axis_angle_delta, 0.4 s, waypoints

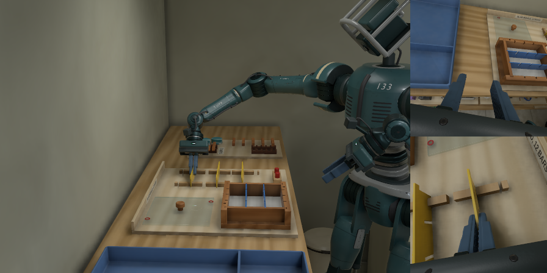R 476 -507 47, 37 47 -80, 78 -62 0, 3. L 489 185 240, 50 -57 -65, -75 -66 0, 40. Base. Camera 1451 1065 702, -53 -80 -27, -83 55 -2

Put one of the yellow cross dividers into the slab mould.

right position: 1.5 3.2 5.8; rotation: -0.01 -0.03 -1.00 3.2; gripper: 0.0
left position: 0.0 0.0 0.0
base: 0.0 0.0 0.0
